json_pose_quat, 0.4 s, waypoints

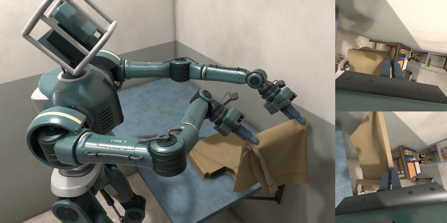R 604 -68 318, 79 -32 -53, 33 -51 80, 6. L 783 45 316, 69 -45 -58, 33 -52 79, 6. Base. Camera 419 -789 917, -10 83 -56, 100 8 -5
{"right": {"position": [0.604, -0.068, 0.318], "rotation": [0.350, 0.799, 0.352, 0.339], "gripper": 0.006}, "left": {"position": [0.783, 0.045, 0.316], "rotation": [0.374, 0.828, 0.320, 0.269], "gripper": 0.006}, "base": [0.000, 0.000, 0.000]}

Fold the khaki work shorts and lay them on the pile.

{"right": {"position": [0.589, -0.100, 0.308], "rotation": [0.372, 0.788, 0.352, 0.342], "gripper": 0.000}, "left": {"position": [0.768, 0.013, 0.306], "rotation": [0.396, 0.817, 0.316, 0.275], "gripper": 0.000}}
